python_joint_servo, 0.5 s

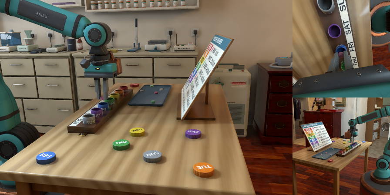R joints 12 -20 131 0 69 -82, 419 -75 834, 0 0 -100, -94 34 0, 16. Camera 489 -1068 1091, 9 96 -26, 99 -10 -3
arm.servo_j([0.205, -0.352, 2.291, -0.002, 1.204, -1.427])
arm.gripper.move(0.016)

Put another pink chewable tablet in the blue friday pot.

arm.servo_j([0.204, -0.342, 2.313, -0.002, 1.172, -1.426])
arm.gripper.move(0.012)
